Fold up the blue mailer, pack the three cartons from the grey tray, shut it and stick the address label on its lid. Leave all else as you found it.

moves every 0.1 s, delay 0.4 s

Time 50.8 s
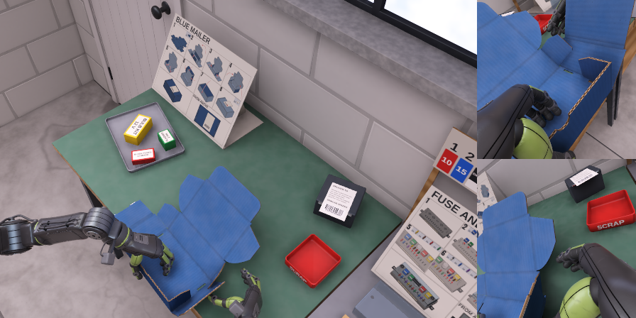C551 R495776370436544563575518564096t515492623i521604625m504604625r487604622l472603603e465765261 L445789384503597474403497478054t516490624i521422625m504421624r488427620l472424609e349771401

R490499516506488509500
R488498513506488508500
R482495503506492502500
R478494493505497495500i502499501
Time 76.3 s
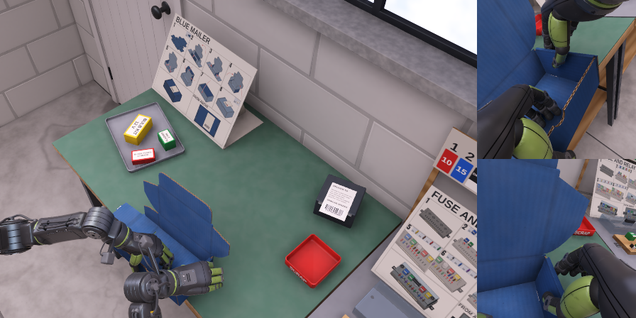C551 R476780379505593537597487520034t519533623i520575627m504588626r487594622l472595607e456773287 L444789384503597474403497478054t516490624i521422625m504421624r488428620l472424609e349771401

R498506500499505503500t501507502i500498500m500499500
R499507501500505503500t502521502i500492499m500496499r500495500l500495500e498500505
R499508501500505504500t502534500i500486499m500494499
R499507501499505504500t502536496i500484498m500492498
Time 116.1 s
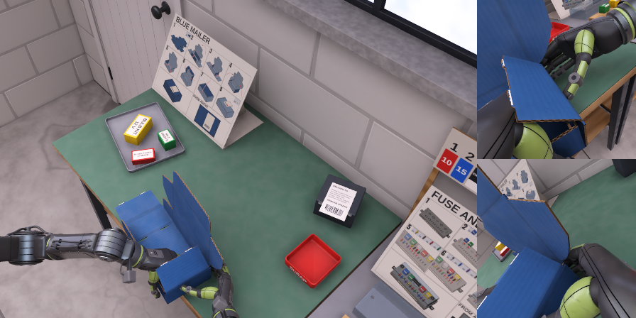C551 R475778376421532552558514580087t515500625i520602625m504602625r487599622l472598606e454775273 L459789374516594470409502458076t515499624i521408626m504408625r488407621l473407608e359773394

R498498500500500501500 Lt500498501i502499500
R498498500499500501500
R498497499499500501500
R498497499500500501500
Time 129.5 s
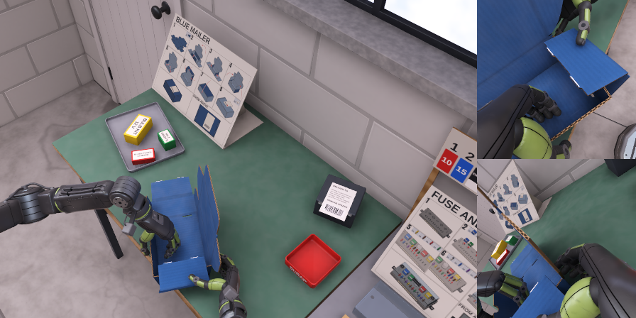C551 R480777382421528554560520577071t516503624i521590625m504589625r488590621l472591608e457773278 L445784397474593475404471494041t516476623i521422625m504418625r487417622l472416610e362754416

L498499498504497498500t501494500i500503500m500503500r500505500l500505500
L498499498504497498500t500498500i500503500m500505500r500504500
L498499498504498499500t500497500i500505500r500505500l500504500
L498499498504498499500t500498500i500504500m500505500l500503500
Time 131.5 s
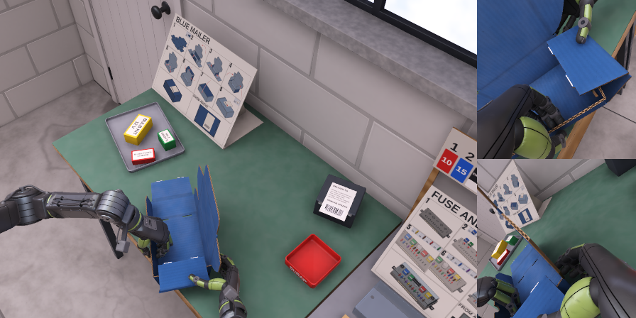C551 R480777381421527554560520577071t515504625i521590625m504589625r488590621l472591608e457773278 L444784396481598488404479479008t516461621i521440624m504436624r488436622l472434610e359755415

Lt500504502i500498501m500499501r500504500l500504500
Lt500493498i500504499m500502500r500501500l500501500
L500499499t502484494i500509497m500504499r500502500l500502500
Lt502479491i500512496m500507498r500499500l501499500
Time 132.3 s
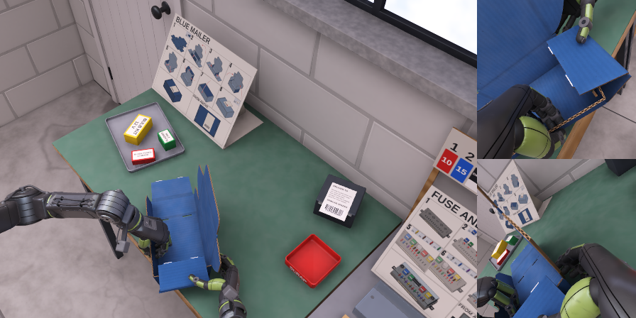C551 R480777382421527554560520577071t515503624i521590625m504589625r488590621l472591608e457773278 L444784396481598488404479479001t516458622i521443624m504441624r488441622l472439610e359755415

L500499499i499512496r501505498
Rt490507499 Li499513495m501505498
Lt503479490r501504499l500501500
hold
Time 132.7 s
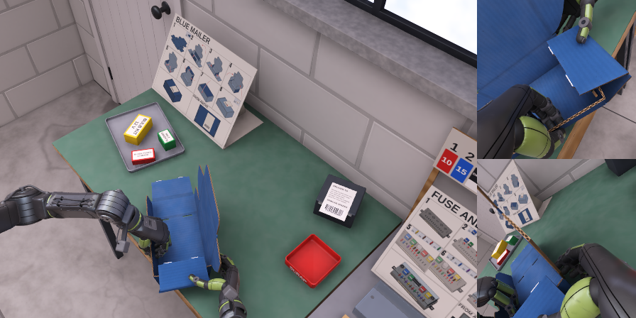C551 R480777382421527554560520577071t515504624i521590625m504589625r488590621l472591608e457773278 L444784396481598488404479479000t515457622i521443624m504442624r487442622l473442610e359755415

hold
R499501500
R499500500
R499498500
R499498499t492507499
R500498499501499498500i501499500 L500499497501498500500
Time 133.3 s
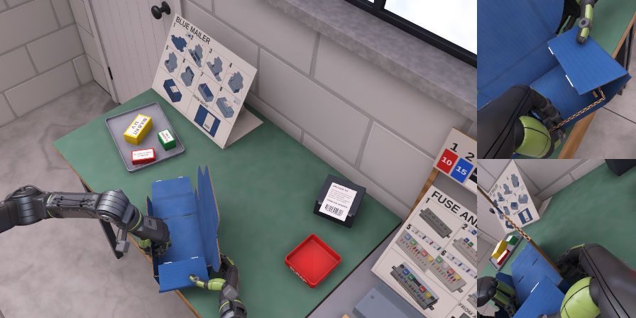C551 R480777382421527554560520577071t515504624i521590625m504589625r488590621l472591608e457773278 L444784396482598489404479479000t515458622i521444624m505443624r488443622l473444610e359755415

R501499499501496499500t495506499 L499499494501496500500
R503500499500493499500t496505500 L499500490500493500500
R503500500500491499500t497504500i500497501 L499500488499491501500
R503501500500489499500t498503500 L499499485500489501500
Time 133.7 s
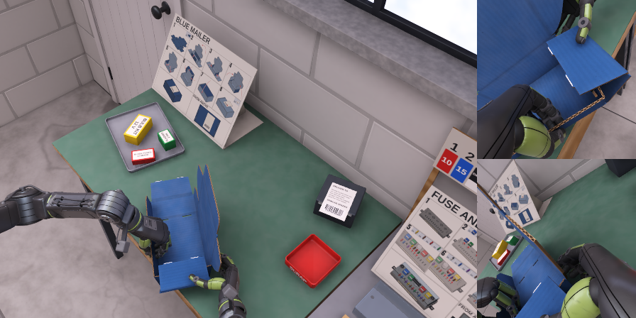C551 R479776382421528554560520577070t511505624i520591625m504589625r488590621l472591608e457773278 L444784396482598488404479479000t516458622i521444624m505443624r488443622l473444610e359755415

R503501500500488499500t499502500i500496501 L499499483500488500500
R503500500500487499500t500501500 L500500482500488500500
R503500501501487499500 L500500482500487500500e511504491
R502500501501487499500t500500501i500496500 L500500482500487500500
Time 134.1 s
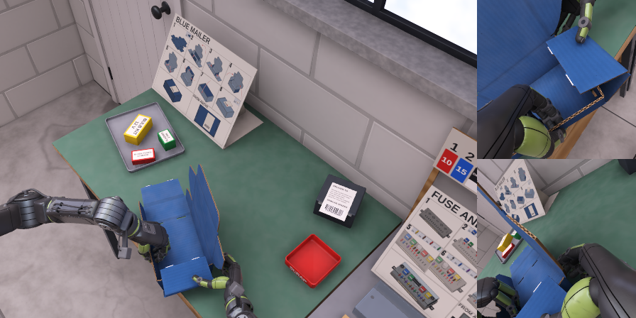C551 R481776381415528545551520583068t511507624i521591625m504589625r488590621l472591608e460771281 L444784391483598487407479469000t516458622i521444624m505443624r488444622l473444610e360757414

R501499501500487500500t501500501 L500500483500487501500
R500499502500488500500 L500500484499488501500
R499499502500489499500t501500500i499498500 L501500485499489500500
R499498502500491499500t501498500i499499500r500497500l500497501 L501500488500490500500
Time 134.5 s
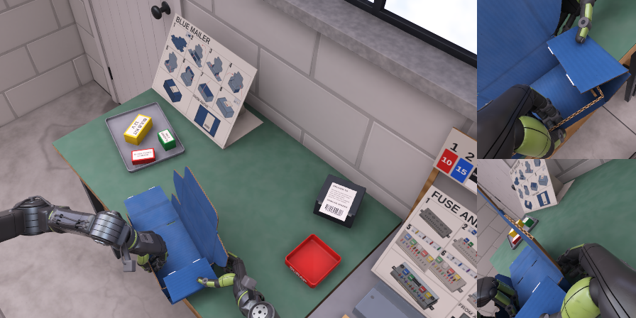C551 R482776381408528529535519592068t512506624i522590626m504589625r488590621l472591608e466765289 L444784384486598484415480452000t516458622i521444624m505443623r488444622l473444610e364760410

R499498501500493499500t502503500i499497500m500498500r500495500l500495501 L500500491500492501500
R498499500500496500500t501504500i500497500 L499500495
R498499500500498500500t501505500 L499500498500499500500
Rt500504500i500496500m500498500r500497500l499500499
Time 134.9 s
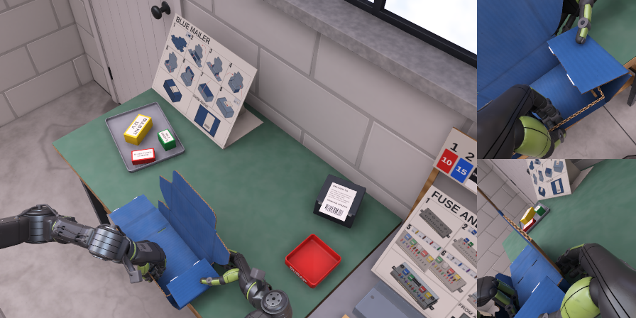C551 R483776381405528514520519596068t513506625i521588626m504589625r488590621l472591608e470757299 L445784378489598482423480440000t515458622i520444624m505443623r488444622l473444610e368762405

Rt500504500m500498500l499501498
Ri500495500m500497500r500497500l499501498 Lt504478490m499504499l500501500
Rt500502500i500496500r500497500l500500498
R498500499t499500500
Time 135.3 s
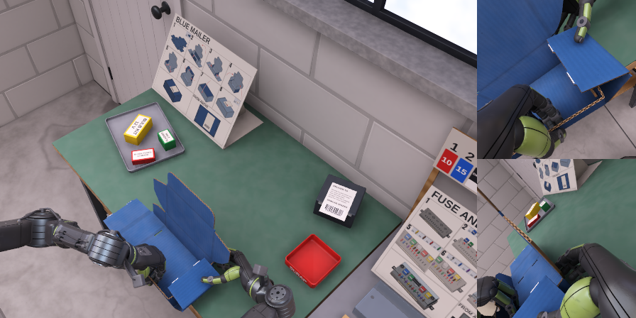C551 R483776381404528507513519597066t515507625i521588625m504588625r488585621l473583611e472752303 L445784376490598481427480434000t515458622i521444624m505443623r488444622l473444610e370763403

R498502499t499499499i500497500
R499503499i500498500
R499503499t499498500
R498502499m500501500 Lt502489496i500507498m500502500r500502499
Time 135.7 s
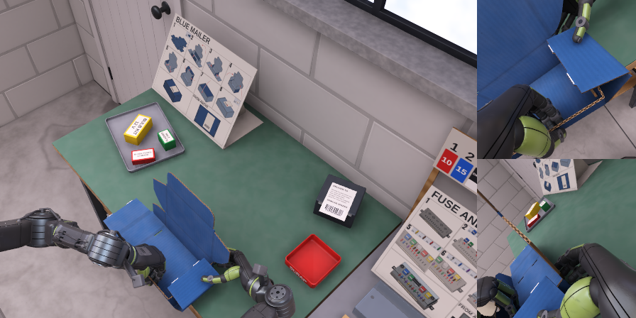C551 R483776382404528507513519597062t516509625i521587625m504585625r488581621l473583609e472752303 L445784376490598481427480434000t516458622i521444624m504443624r488444622l473444610e370763403

Lt500501500i500501500m500501500r500501500
R498501500 Lt500501500i500498500m500498500r500498500l500498500
hold
Ri500499500 L499500500500501500500
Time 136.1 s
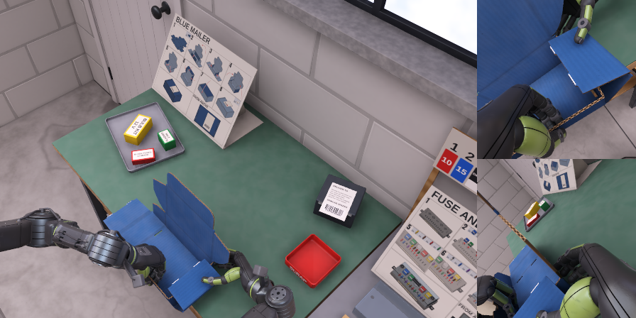C551 R483777381404528507513519597063t517508625i521587625m504585625r488581621l473583609e472752304 L445784376490598481427480434000t516458622i521444624m503443624r488444622l473445610e370763403

Rt497500499 L500499501499503498500t500502500i500497500m500497500r500497500l500497500
L500499501499505497500t500509500i500494500m500495500r500492500l500493500
L500499502499506496500t500512501m500495501r500493500
Rt497500500 L500499502499507496500t500513501i500493501m500494501r500492500l500490500
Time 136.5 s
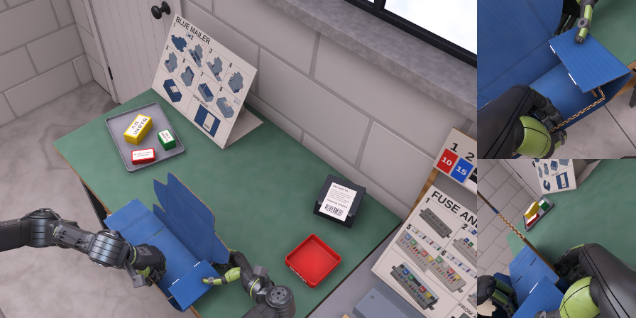C551 R483777381404528507513519597064t518507625i521586625m504586625r488581621l473583609e472752304 L445784376489598481427480434003t515460623i521442624m503441624r488442622l473443610e370763403

L500499501499506497500t500507501m500495501l500492500
L500499501500506497500t500506501i500494501m501494501r500495500l500491500
L500500502500506496500t500503500
L500500502499506496500t500506500i500494500m500494500r500495500l500494500
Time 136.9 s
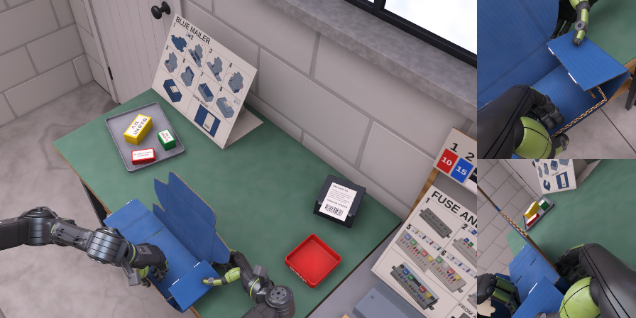C551 R483777381404528507513519597066t518505624i521587625m504586625r488581621l473583609e472752304 L446784376492598481422482440018t515469624i521437624m503436625r488435622l473436610e368763404

L499500503499506497500
L499499503499506497500t500507500i500494500m500494500r500494500l500495500
L498499503499506496500t500504500m500496500
L497500504499506496500t499506500i500495500m500495500r500494500l500495500
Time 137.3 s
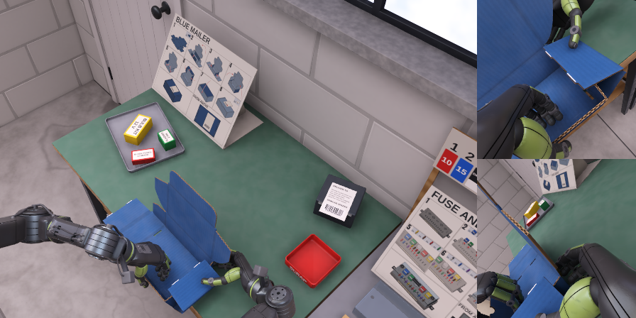C551 R483778381404528507513519597067t518504624i521587625m504586625r488581621l473583609e472752304 L446784377495598481416486448032t515477624i521430626m504430626r488429622l472427610e364763406

L496500504500506497500t500503500
L496500504500506497500t500505500i500495500m500495500r500495500l500495499
L496500504499506497500t500503500i500496500
L496500505499505497500t500505500i500494500m500494500r500495500l500494500
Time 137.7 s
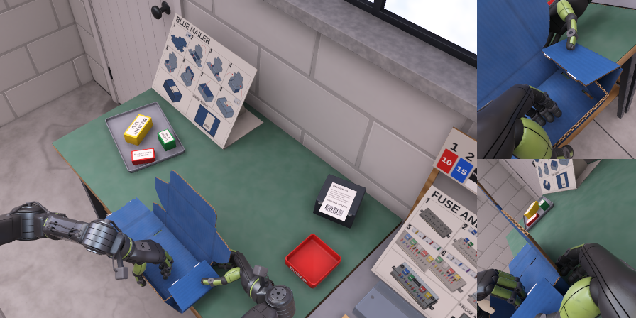C551 R483778381404528507513519597067t518504624i521587625m504586625r488581621l473583609e472752304 L446785378498598479411489456044t515483624i521424626m504424626r488423622l472421610e360763408

L496500505499505497500l500496500
L496500505499505497500t500506500i500494500m500494500r500494500l501497500
L496500505499505497500t499505500l501499500
L497500505500504497500t499508500i500495500m500495500r500494500l500496499
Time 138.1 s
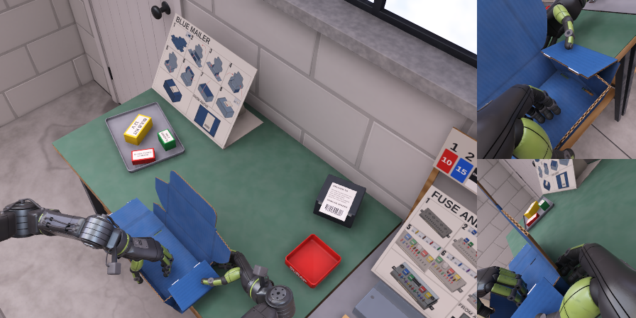C551 R483778381404528507513519597067t518504624i521587625m504586625r488581621l473583609e472752304 L445785380501598479407493464054t515488624i521419626m504419625r488418622l472416609e355763410

R498499499 L497500505500504498500l500496499
L496500505500504498500t500507500i500496500m500496500r500496500l500495499
L495500505499504498500l500497499
L498503505499504498500
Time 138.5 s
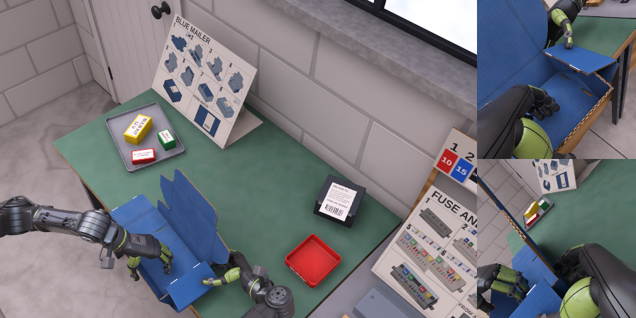C551 R483778382404528507513519597067t517504624i521587625m504586625r488581621l473583609e472752304 L444785383503597477404497471067t515495624i521413626m504413625r488412622l473411609e350762412

L503508506t499500500
L505512505t499498500
L502513501t499496500
L499511499t499495500
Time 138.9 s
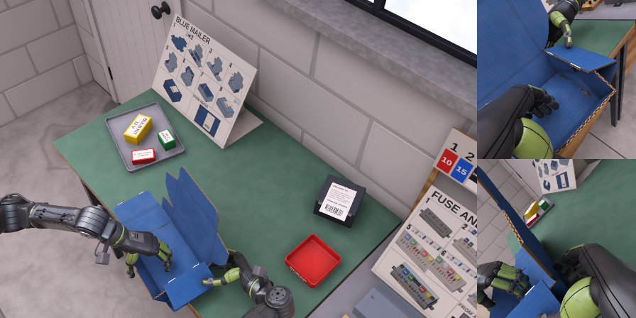C551 R483778381404528507513519597067t516505624i521587625m504586625r488581621l473583609e472752304 L443786385505597477403499477079t516503624i521408626m504408625r488408622l473408608e347761413

Lt499492501i500503500m500501500r500504500l500504501
Lt500485501i500507500m500504500
Lt500484501i500507500m500505500
Lt499491501i500503500m500503500
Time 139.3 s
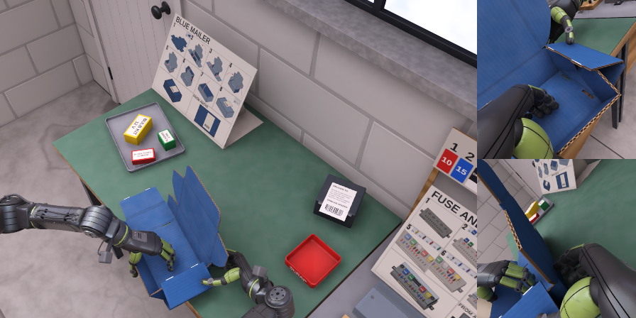C551 R483778381404528507513519597066t516505624i521587625m504586625r488581621l473583609e472752304 L444789387506597477402501478080t516503624i521408626m504409625r488409622l473408608e346762413

Lt499495500i500503500m500506501r499509501l499502499
L497508498t499499500i500503500m500507501r499510501l499503499
Lt499500500i500502500m500506501
R498498497499504501500 L495507499497503503500t499502500
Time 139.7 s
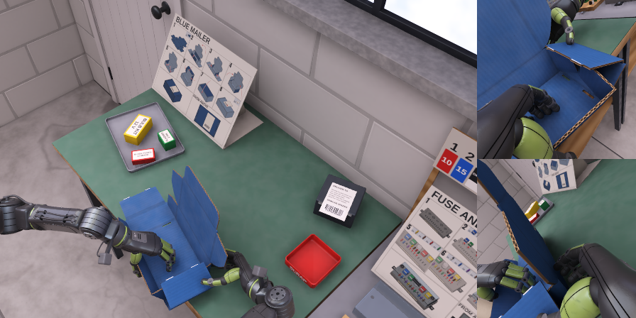C551 R483778381404528507513519597066t516505624i521587625m504586625r488581621l473583609e472752304 L445790387508597478403503478063t516490625i521415626m504410624r488410621l474415610e345762412

R495497494498508502500t500499500i500501500m500501500r500501500l500501500 L494505501496506502500t500503500i500499500
R494497491498511502500t500497500i500503500m500503500r500503500l500503500 L494505502496508502500i500498500
R493496491499511502500t500499500i500501500m500501500r500501500l500501500 L494505503496510501500m500501500
R494496492500508501500t500498500i500501500m500502500r500502500l500502500 L495505503496510501500t498501500
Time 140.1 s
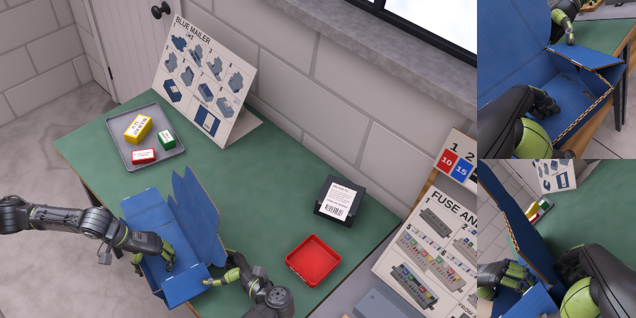C551 R483778381404528508514519597066t516505624i521586625m504586625r488581621l473583609e472752304 L445790387509597478402504479060t515490625i521417626m504413625r488412622l473418609e345762412

R495498494500504499500t500496500i500502500m500504500r500504500l500503500 L495506504496510501500
R496499495501501496500t500489500i500509500m500513500r500515500l500513497 L496506504496510501500
R497500496501499493500t500497500i501506500m500504500r500510500l501506499 L496506504497510500500
R497500496502498492500t500492500i501511500m500511500r500515500l500512495 L495507504497510500500
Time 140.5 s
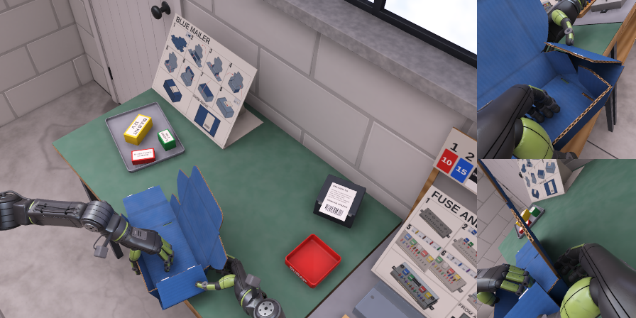C551 R481777379406526520526522594070t516504624i521590625m504587625r488582621l473585609e468762292 L444789388507596474401504489062t517493625i521416626m504416625r487417621l473418609e343760415

R496501496502498492500t500497500i501509499m500505500r500508500l500506497 L495507504496511500500i500499500
R497501496502497491500t500493499i501508498m500508500r500508500l499508496 L495509504496511500500t498503500i500493500m500492500r500491501l500496500
R498501497502496490500i501504498r500504500 L496511504497510501500r500488500l500488498
R499502498503495488500i500502499 L496511503497507502500
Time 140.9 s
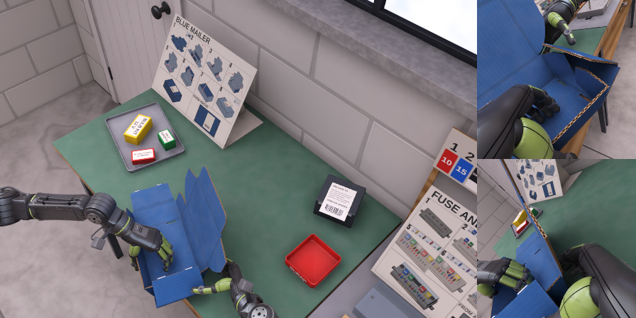C551 R480777376408533523531519593085t516497625i521598625m504595625r488594621l473594607e466765287 L443789389505596471400507504063t517494625i521415626m504416625r487419621l473418609e342758416

R499504499503494486500i500502499 L497510501497504502500
R498504499505498488500 Lt498497500i500502500m499500500
R495504498507503491500i501501499 Lt499490500i500510500m500509500r499511501l500511502
R493502498506508498500 Lt499487499i500511500m500510500
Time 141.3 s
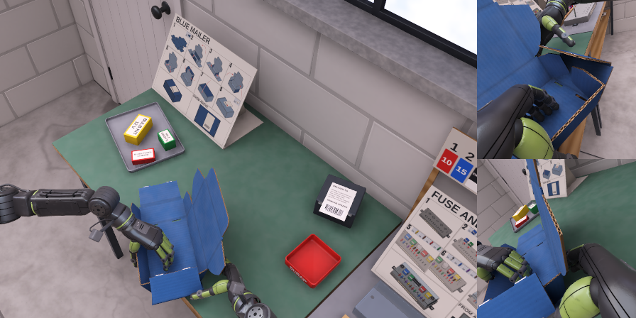C551 R479778375413544521528512595096t515490624i521605624m504603625r488604622l472602603e467765285 L442790391504595468402510517072t517496625i521409626m504409625r488414621l473410609e342757418

R493499499502511506500i501501500 Lt498492500i500507500m500509500
R493498500500512510500 L496509499t498498500i500501500
R493497501500512510500i501501500 Lt498503500i500498500m499502500
R492497501500512510500 L495509499499501504500t499504500
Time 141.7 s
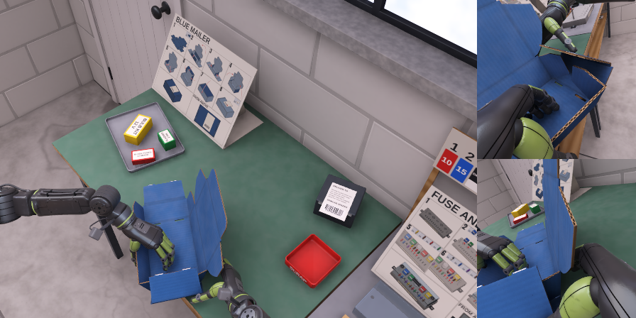C551 R478780374421556525530499595096t515490624i521605624m504604625r488604622l472603603e465766282 L442790391505594467402511518064t517492625i521414626m504411625r488410621l473412609e342757417

R491497501501513509500t500501500i501498500 Li500498500
R491498501501513508500i501497501 Lt499503500i500498500m500501500
R491498501501513508500
R491498501501514507500i501497501
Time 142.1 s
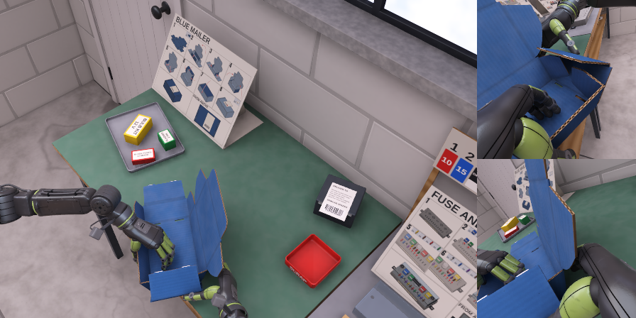C551 R476779375420545540546504588096t515489624i521606624m504604625r488604622l472603603e459772276 L443790391505594467402512518058t516489625i521417626m504415625r488412621l473417609e342757417

R491498502501515505500i501496501 Lt499501500
R493498502501510503500i501495501
Rt500501500
Ri500496501 Li500499500
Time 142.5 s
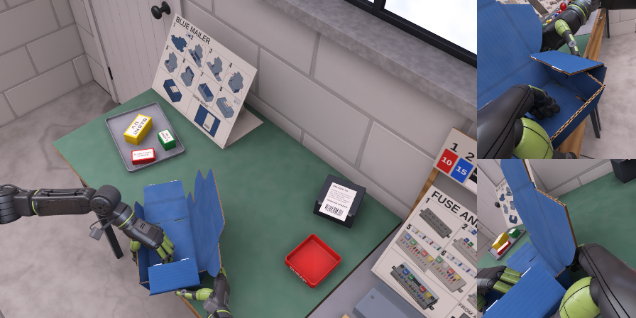C551 R473779375424536554560510579096t515490623i521606624m504604625r488604622l472603603e452776271 L443790391505594467402512519062t516493625i521416626m504415625r488412621l473417609e342757417

Ri500495502
Ri500493502
Rt500501500i500492502 Lt499500499
Rt500502500i500492502
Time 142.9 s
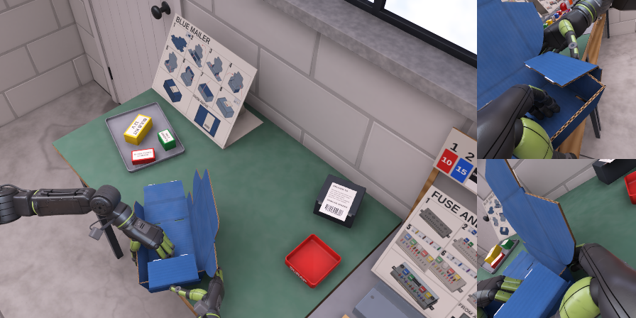C551 R471778376431532565571512570096t515490623i521604624m504604625r488604622l472603603e446779268 L443790391505594467402512519063t516494625i521415626m505415625r488412621l473417609e342757417

Rt501504501i500492502
Lt499501500
Ri499493502
Ri499494501
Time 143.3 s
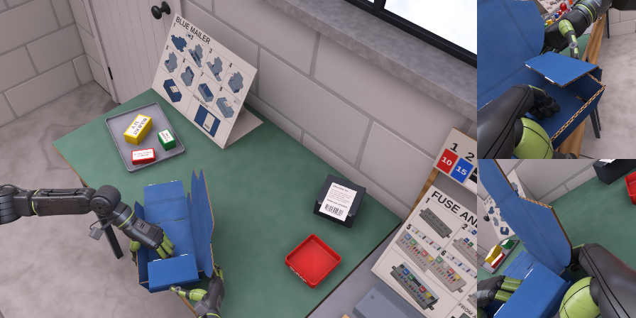C551 R471778376431532564570512570096t515490623i521601625m504604625r488604622l472603603e446779268 L443790391505594467402512519064t516494625i521415626m505415625r488412621l473417609e342757417

hold
Ri499496500
hold
Ri500498500
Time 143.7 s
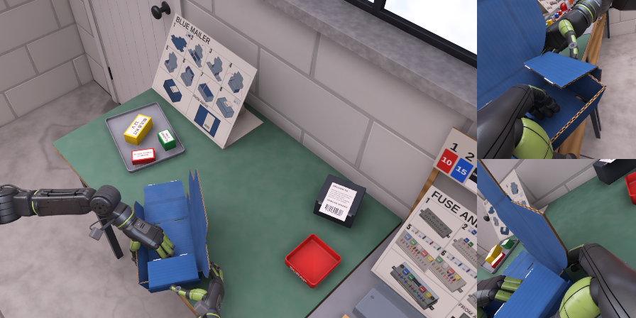C551 R471778376430532564570512570094t515492623i521597627m504604625r488604622l472603603e446779268 L443790391505594467402512519064t516494624i521415626m505416625r488412621l473417609e342757417

hold
Ri500497501
Ri500496501
Rt499502500
hold
Ri499497501
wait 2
